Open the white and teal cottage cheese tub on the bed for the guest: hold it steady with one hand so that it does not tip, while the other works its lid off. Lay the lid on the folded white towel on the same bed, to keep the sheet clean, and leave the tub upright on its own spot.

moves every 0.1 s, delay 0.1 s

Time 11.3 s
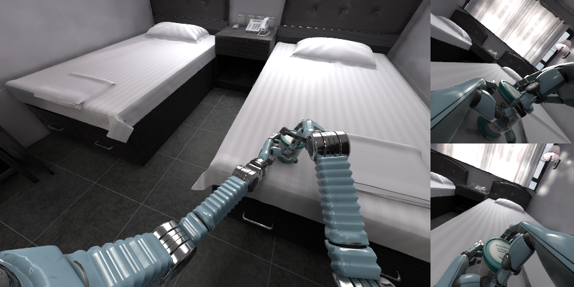C545 R572609363476594523555493583108t516523626i525655627m507655627r489656622l472656603e564598251 L573620363598521494493500400089t516467626i525361628m506362627r489363622l473363607e476605274

Lt500486503i499513501m500505501r500503501
hold
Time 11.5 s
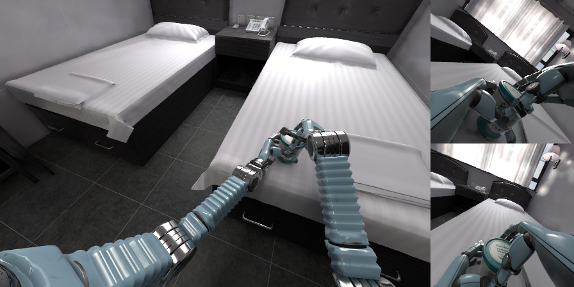C545 R572609363477594523555493583108t516523626i525655627m507655627r489656622l472656603e564598251 L573620363598521494493500400085t516464627i525362627m506362627r489363623l473364607e476605274

Rt500505500i500495500m500495500r500495500l500497502 Lm500505500
Lt500490501
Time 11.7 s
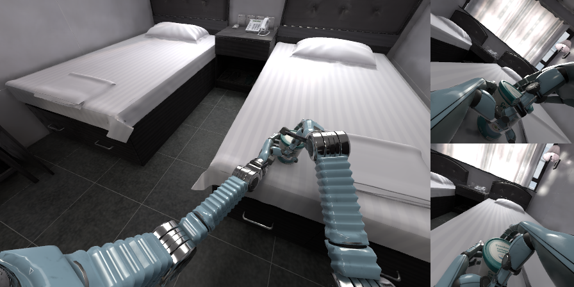C545 R572609363477594523555493583108t516524626i525654627m507654627r489655622l472655604e564598251 L573620363598521494493500400083t516462628i525362627m506362628r489363623l473364607e476605274

Rt500505500i500495500m500495500r500495500l500497502 Lm500506500
Rt500504501i500495500m500495500r500495500l500493501
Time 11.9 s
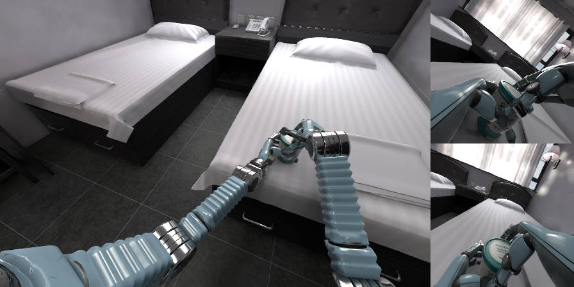C545 R573609363477594523555493583106t516528626i525650627m506650627r489651622l472653605e564598251 L573620363598521494493500400083t516462628i525362627m506363627r489363623l473364607e476605274

Rt500504502i500495500m500495500r500495500
Rt500504500i500495500m500495500r500495500l500495500
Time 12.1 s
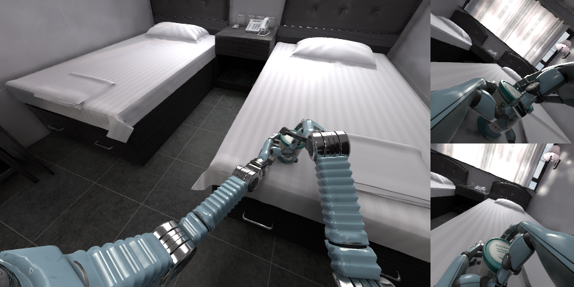C545 R573609363477594523555493583101t516530627i525647627m506647627r489648622l472647607e564598251 L573620363598521494493500400084t516462628i525362627m506363627r489363623l473364607e476605274

Rt500506499i500501500m500495500r500495500l500496499
Rt500505499i500501500m500495500r500495500l500495500
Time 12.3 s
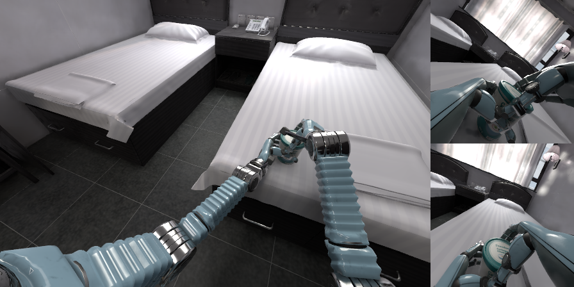C545 R573609363477594523555493583096t516533627i525646627m506644627r489645622l472645606e564598251 L573620363598521494493501400084t516463628i525362627m506363627r489363623l473364607e476605274

Rm500495500r500495500l500495500
Rm500500501r500495500l500495500
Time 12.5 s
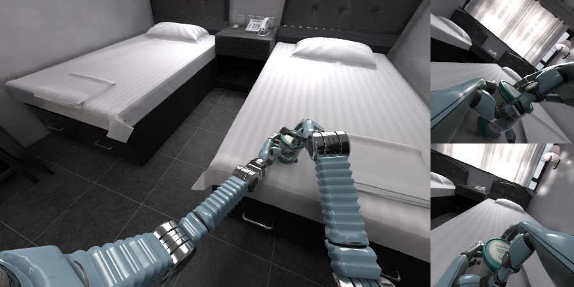C545 R572609363476594523555494583099t516530628i525648627m506644627r489642622l473641606e564598251 L573620363598521494493501400083t516462628i525362627m506362627r489363623l473364607e476605274

Rt500504501i500498500m500498500r500498500l500501500
Rt500507504i500494502m500495501l500503500
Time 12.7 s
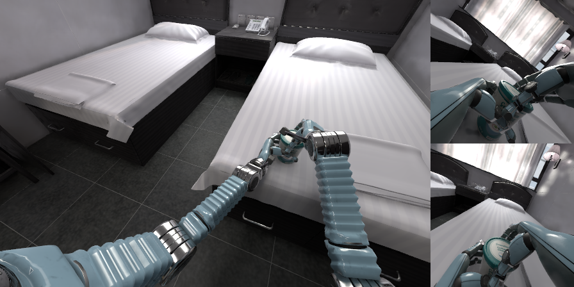C545 R572609363476594523555494583103t516529626i525650626m506647627r489639622l473639606e564598251 L573620364598521494493500400083t516462628i524362628m506362627r489363623l473364607e476605274

Rt500510504i500491502m500493500
Rt500510502r500499500
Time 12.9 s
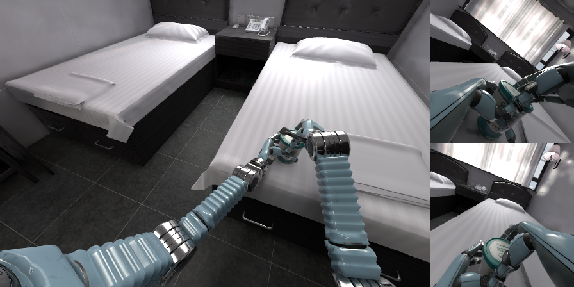C545 R572609363476594523555494583096t516533629i525647627m506644627r489640622l472643606e564598251 L573620363598521494493500400083t516462628i525362628m506362627r489363623l473364607e476605274

Rt500507501i499493502
R500499500502500499500
R499498499503500498500
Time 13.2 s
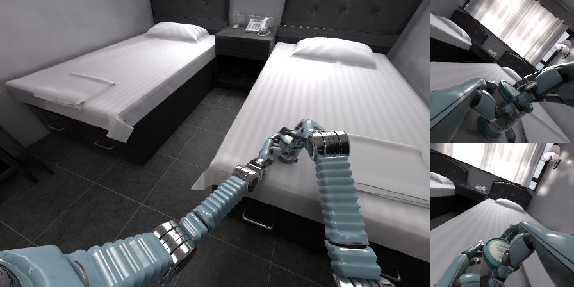C545 R572609363477594523555493583096t516533629i525648627m506644627r489639622l472643606e564598250 L573620363598521494493501400083t516462628i525362628m506362627r489363623l473364607e476605274

R499497499503500498500
R499496499504500498500
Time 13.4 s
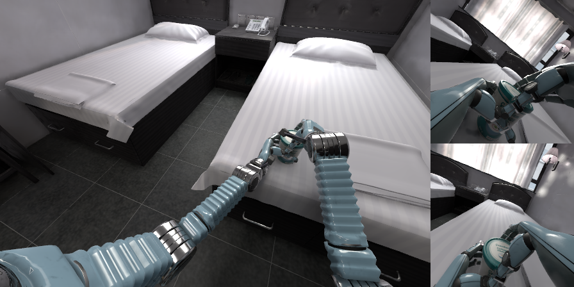C545 R572609363478594525555491583096t516534629i525647627m506644627r489639622l472643606e563599250 L573620363598521494493501400083t516462628i525362628m506362627r489363623l473364607e476605274

R499496498504500497500
R499498498503500497500
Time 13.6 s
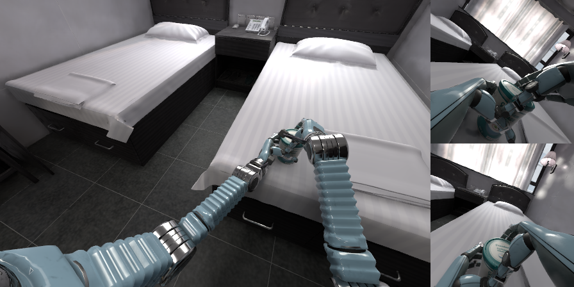C545 R572608363480594528555487582095t516534629i525648627m506644627r489639622l472643606e563600248 L573620363598521494493501400083t516462628i525362628m506362627r489363623l473364607e476605274

R499495499503500498500
R500491499
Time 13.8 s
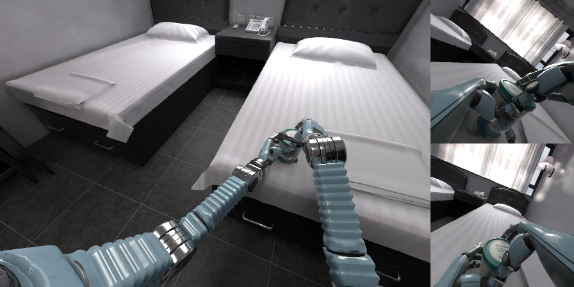C545 R572607363482593530555484582095t516534629i525648627m506644627r489639622l472643606e563600248 L573620363598521494493501400083t516462628i525362628m506362627r489363623l473364607e476605274

R500486499
R500481500
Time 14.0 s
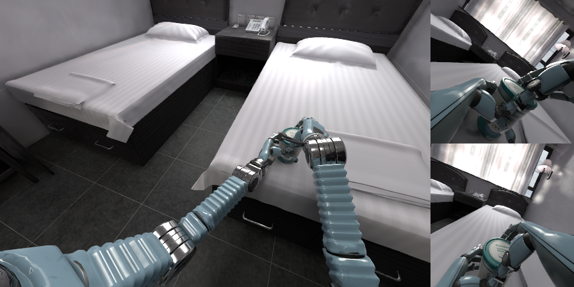C545 R572605363482593531555483582093t516535629i525647628m506642627r489639622l472643606e563600248 L573620363598521494493501400083t516462628i525362628m506362627r489363623l473364607e476605274

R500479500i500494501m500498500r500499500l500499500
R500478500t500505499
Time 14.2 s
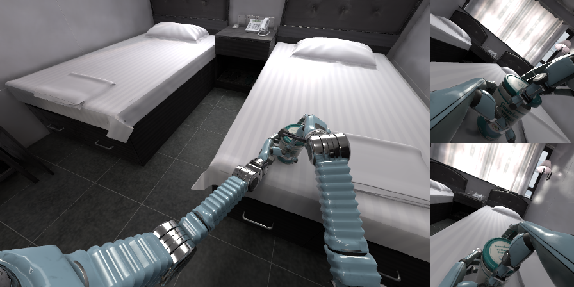C545 R572601363482593531555483582091t516536630i525646628m506640627r489639622l472643606e564598250 L573620363598521494493501400083t516462628i525362628m506362627r489363623l473364607e476605274

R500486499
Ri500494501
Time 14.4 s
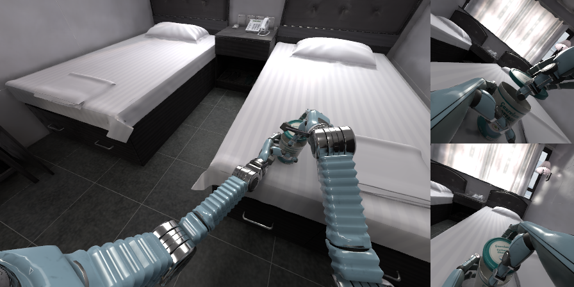C545 R572596363482593531555483582091t516535629i525646627m506640627r489638622l473642606e564597251 L573620363598521494493501400083t516462628i525362628m506362627r489363623l473364607e476605274

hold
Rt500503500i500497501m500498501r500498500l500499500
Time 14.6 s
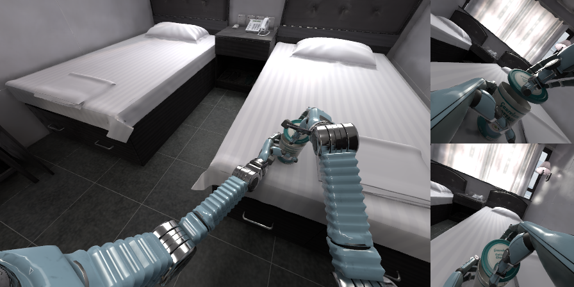C545 R572596363482593531555483582084t516540629i525641628m506639627r489638622l473641606e564597251 L573620363598521494493501400083t516462628i525362628m506362627r489363623l473364607e476605274

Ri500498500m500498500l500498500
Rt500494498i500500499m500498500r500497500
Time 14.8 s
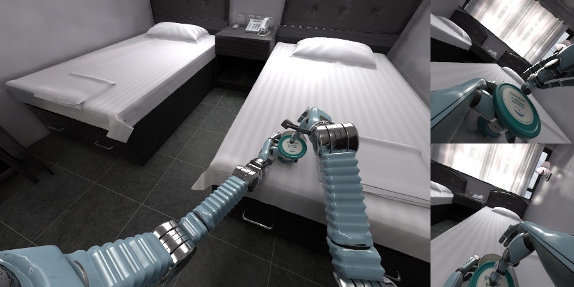C545 R572596363482593531555483582081t516541629i525640629m506638628r489637622l473641606e564597251 L573620363598521494493501400083t516462628i525362628m506362627r489363623l473364607e476605274

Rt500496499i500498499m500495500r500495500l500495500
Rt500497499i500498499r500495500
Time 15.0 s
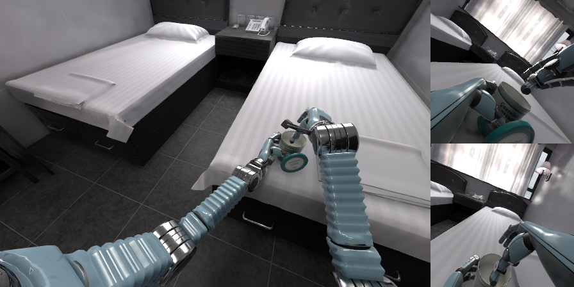C545 R572596363482593531555483582083t516539628i525639628m506637627r489635622l473639606e564597251 L573620363598521494493501400083t516462628i525362628m506362627r489363623l473364607e476605274

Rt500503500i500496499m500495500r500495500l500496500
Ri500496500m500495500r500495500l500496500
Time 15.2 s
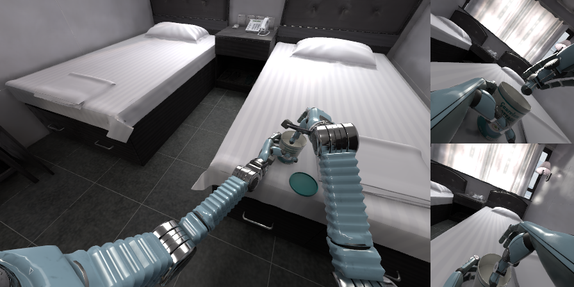C545 R572596363482593531555483582082t516537627i525637628m506633628r489632622l473636607e564597251 L573620363598521494493501400083t516462628i525362628m506362627r489363623l473364607e476605274

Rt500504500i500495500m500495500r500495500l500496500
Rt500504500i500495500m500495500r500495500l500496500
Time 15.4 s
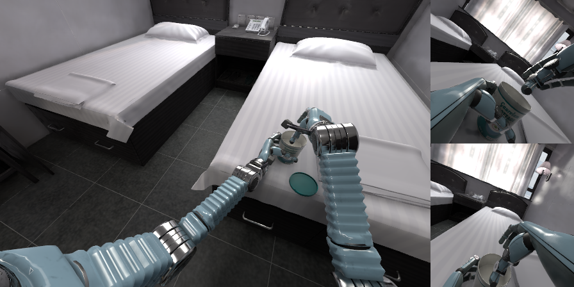C545 R572596363482593531555483582076t516540627i525635627m506631627r489629622l473633607e564597251 L573620363598521494493501400083t516462628i525362628m506362627r489363623l473364607e476605274

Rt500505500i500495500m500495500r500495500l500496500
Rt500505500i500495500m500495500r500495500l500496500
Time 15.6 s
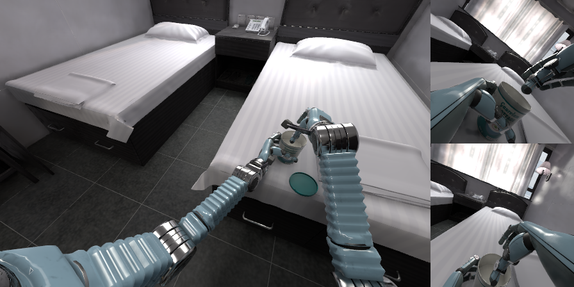C545 R572596363482593531555483582071t516542627i525631627m506628627r489626622l473631607e564597251 L573620363598521494493501400083t516462628i525362628m506362627r489363623l473364607e476605274

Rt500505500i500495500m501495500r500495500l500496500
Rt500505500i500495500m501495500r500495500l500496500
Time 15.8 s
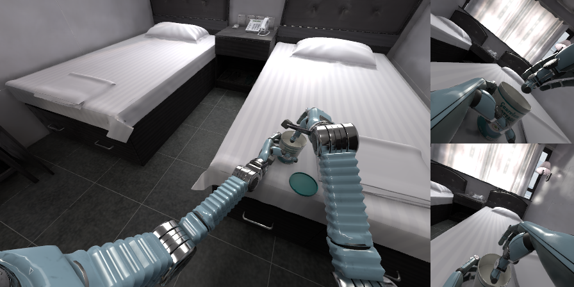C545 R572596363482593531555483582064t516546628i525628627m506624627r489623622l473628607e564597251 L573620363598521494493501400083t516462628i525362628m506362627r489363623l473364607e476605274

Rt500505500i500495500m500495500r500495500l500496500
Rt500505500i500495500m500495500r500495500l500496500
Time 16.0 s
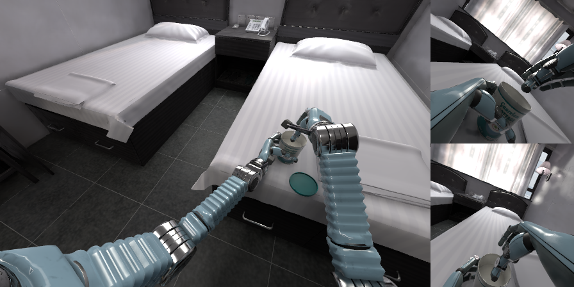C545 R572596363482593531555483582058t516549628i525625627m507621627r489620622l473626606e564597251 L573620363598521494493501400083t516462628i525362628m506362627r489363623l473364607e476605274

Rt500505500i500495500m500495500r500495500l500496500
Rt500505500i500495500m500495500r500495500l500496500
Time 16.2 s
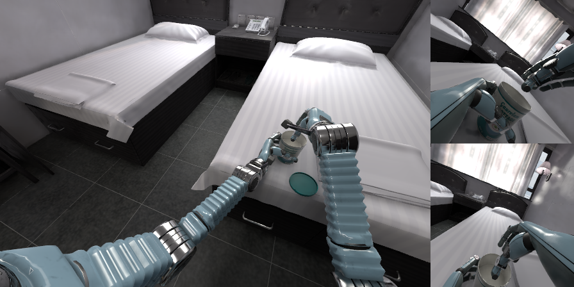C545 R572596363482593531555483582052t516552628i525622627m507618627r489616622l473623606e564597251 L573620363598521494493501400083t516462628i525362628m506362627r489363623l473364607e476605274

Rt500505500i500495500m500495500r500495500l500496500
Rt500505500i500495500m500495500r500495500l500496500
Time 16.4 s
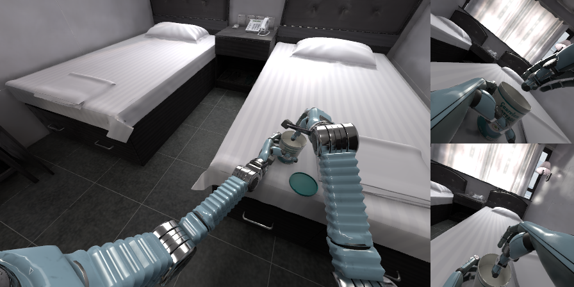C545 R572596363482593531555483582046t516555628i525619627m507615627r489613622l473621606e564597251 L573620363598521494493501400083t516462628i525362628m506362627r489363623l473364607e476605274

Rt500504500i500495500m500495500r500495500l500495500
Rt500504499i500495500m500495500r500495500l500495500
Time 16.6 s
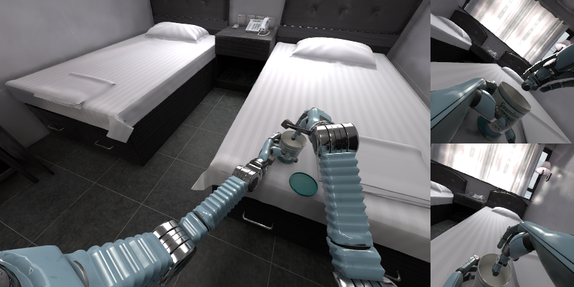C545 R572596363482593531555483582040t516558628i525616627m507612628r489610622l473618606e564597251 L573620363598521494493501400083t516462628i525362628m506362627r489363623l473364607e476605274

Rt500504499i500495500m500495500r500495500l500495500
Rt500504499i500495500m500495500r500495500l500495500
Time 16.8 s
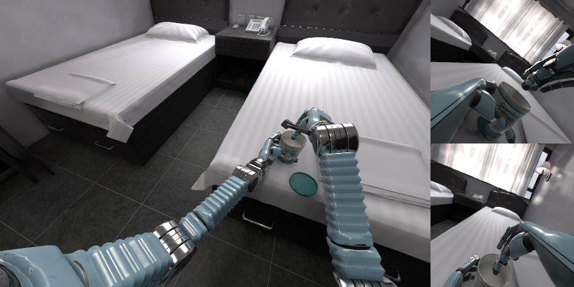C545 R572596363482593531555483582035t516560627i525613627m507609628r489607622l473615606e564597251 L573620363598521494493501400083t516462628i525362628m506362627r489363623l473364607e476605274

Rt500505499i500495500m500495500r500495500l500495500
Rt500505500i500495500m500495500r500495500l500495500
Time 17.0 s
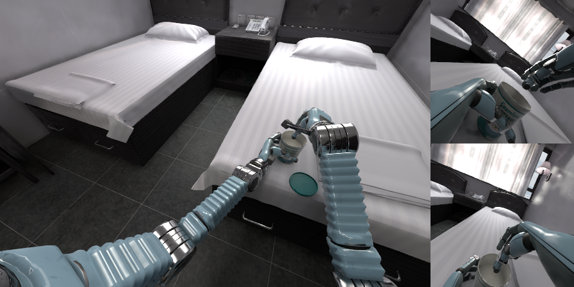C545 R572596363482593531555483582028t517563627i525610627m507606628r489604622l473612606e564597251 L573620363598521494493501400083t516462628i525362628m506362627r489363623l473364607e476605274

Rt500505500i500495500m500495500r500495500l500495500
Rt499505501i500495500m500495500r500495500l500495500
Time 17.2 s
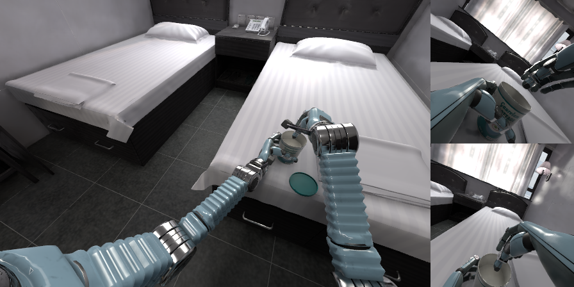C545 R572596363482593531555483582022t517566627i525607627m507603628r489601622l473609606e564597251 L573620363598521494493501400083t516462628i525362628m506362627r489363623l473364607e476605274

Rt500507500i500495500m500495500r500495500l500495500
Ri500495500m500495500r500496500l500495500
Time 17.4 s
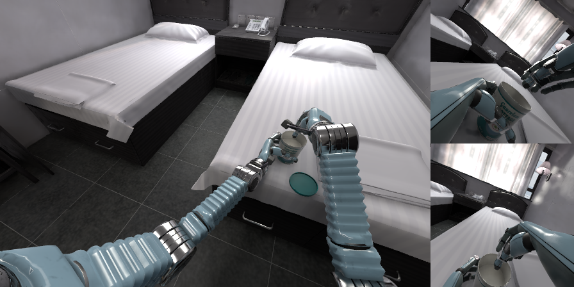C545 R572596363482593531555483582014t516571628i525604628m507600628r489598622l473605606e564597251 L573620363598521494493501400083t516462628i525362628m506362627r489363623l473364607e476605274

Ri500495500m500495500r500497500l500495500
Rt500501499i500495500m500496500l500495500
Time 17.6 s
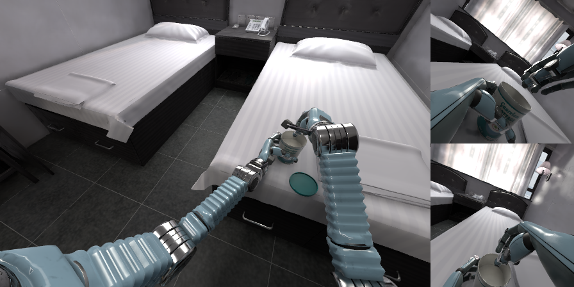C545 R572596363482593531555483582008t517574627i525601627m507597628r489595622l472602606e564597251 L573620363598521494493501400083t516462628i525362628m506362627r489363623l473364607e476605274

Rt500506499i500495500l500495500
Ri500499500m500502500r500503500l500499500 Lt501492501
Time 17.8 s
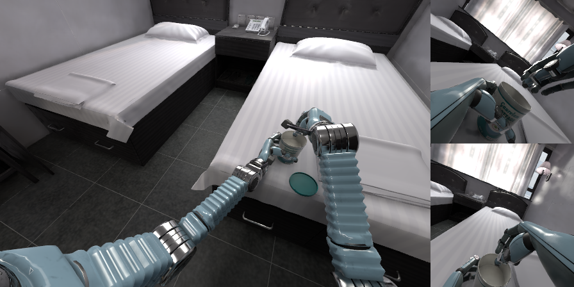C545 R572596363482593531555483582005t517575627i525598627m507594627r489594622l472599606e564597251 L573620363598521494493501400083t516462628i525362628m506362627r489363623l473364607e476605274

R501500492499500499500t499494502i500516500m500517500r500515501l499516500 Lt500496500i500506500m500503500r500502500
R504500481497500498500t500482502i500528500m500530500r500524501l498528501 Lt500500501i500499500m500499500r500499500
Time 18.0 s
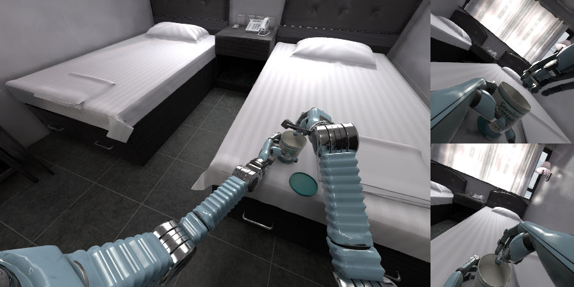C545 R572596362482593531555483582001t517579626i525597628m507595628r489596622l472598606e564598250 L573620363598521494493501400083t516462628i525362628m506362628r489363623l473364607e476605274

R507500470495499497500t500473502i500528501m500528501r500529501l498532500 Lt500501502i500497500m500497500r500497500l500497500
R509501461493499497500i500521499r500521500l501521499e515507481 Lt500502500i500496500m500496500r500496500l500496500
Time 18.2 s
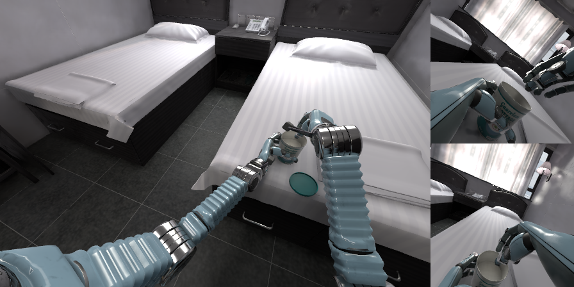C545 R574596357484594529554484582032t516568628i525616628m507615628r489613623l471619608e566600247 L573620363598521494493501400086t516463628i525361627m506361627r489362623l473364607e476605274

R510501457491500497500i500511499m500512499r500515499l502511498 Lt500512498i500485500m500489499r500486500l500488501
R510503457490499497500t500494499l502504499 Lt500513497i500485500m500485500r500488500l500483497
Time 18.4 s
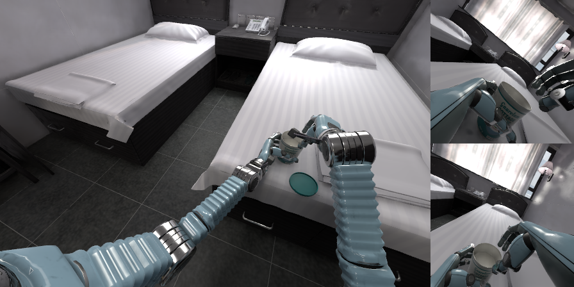C545 R576596348486596524554487583059t516551631i525629628m507626629r489627623l471632607e569601242 L573620363598521493493500400090t516464629i525358627m506359628r489359623l472361607e476605274

R509510460490499496500t500496498 L493497500t500511498i500489500r500491500l499483494
R508520465490499496500l500501500 L482495501i500497500r500494500l500495497
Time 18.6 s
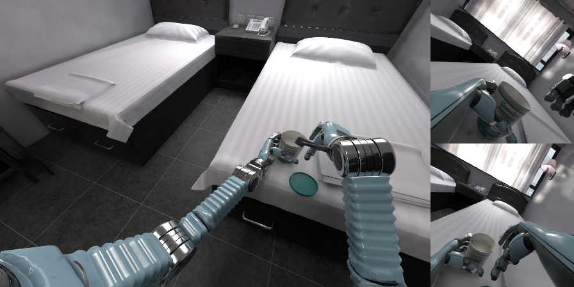C545 R578597338489598517553492584066t516549629i525632627m507631627r489632623l472635606e572603238 L573620363598521493493500400108t516473627i525345628m506348627r489349623l472347605e475606273

R505529474491499497500t500497499r500501500 L473494502t500503499l500499500
R502536484492500497500 L470493502t500502499i500501500
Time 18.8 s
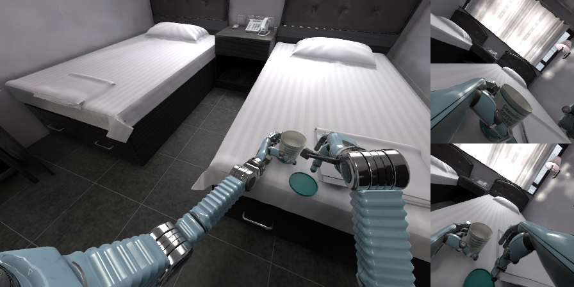C545 R580603331491599510552496585069t516547628i525632627m507632627r489632623l472635606e573604233 L568619363598521494494500400108t516476627i525344628m506345628r489345623l472345604e470607273

R500534492494500497500 L469490502t500501500
R499528496496500498500 L468487502
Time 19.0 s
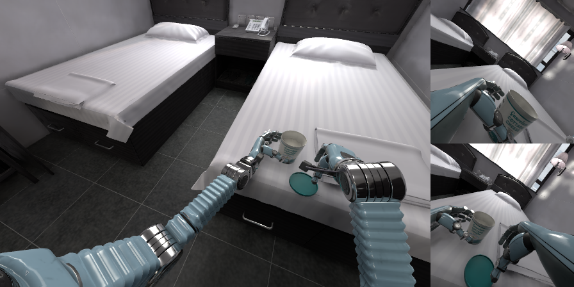C545 R580611328494600505552499585070t516546628i525632627m507632627r489633623l472635606e572606229 L561617364598521494494500400108t516478626i525345628m506345628r489344623l472345603e463609272

R500518497497500499500 L468484502l501501501
R500507499 L467482502t500501499
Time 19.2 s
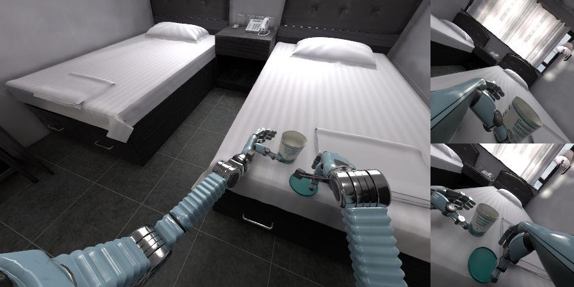C545 R580616327495600502552501585070t516546628i525632627m507632627r489633623l472635606e571607228 L554614364598521494494500400108t516476627i525345628m506345628r489344623l472344603e457609272

L470482502
L476485502l500499499
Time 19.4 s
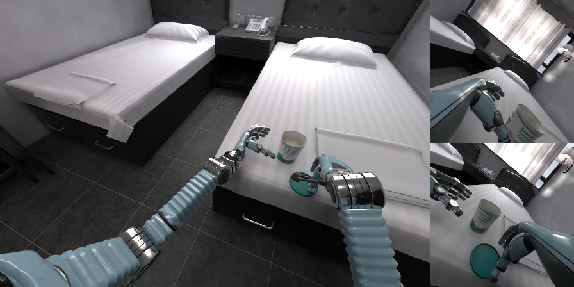C545 R580617327495600501552501585070t516546628i525632627m507632627r489633623l472635606e571607228 L547610365598521494494500400108t516477627i525345628m506345628r489344623l473345604e451609272

L485491501
L494496500
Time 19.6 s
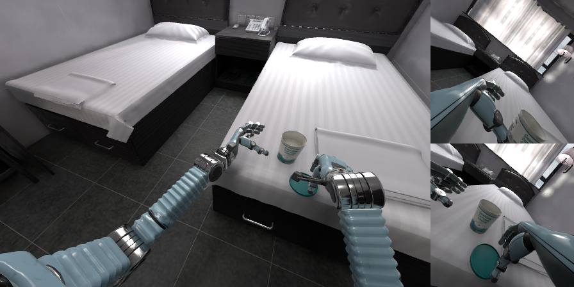C545 R580617327495600501552501585070t516546628i525632627m507632627r489633623l472635606e571607228 L542607365598521494494500400108t516477626i525345628m506345628r489344623l473345603e447608273

Ll499500500
Ll500500501
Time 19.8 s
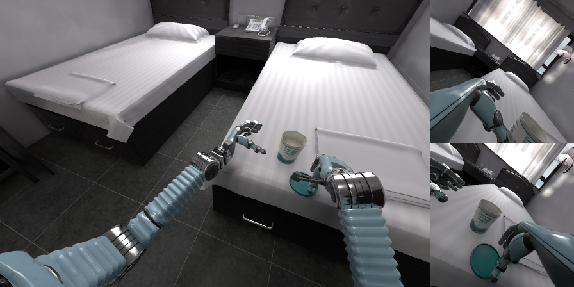C545 R580617327495600501552501585070t516546628i525632627m507632627r489633623l472635606e571607228 L541607365598521494493500400108t516477626i525345628m506345628r489344623l472344603e447608273

Ri500502500m500503500r500503500l500502500
Ri500508499m500510499r500510498l503498503
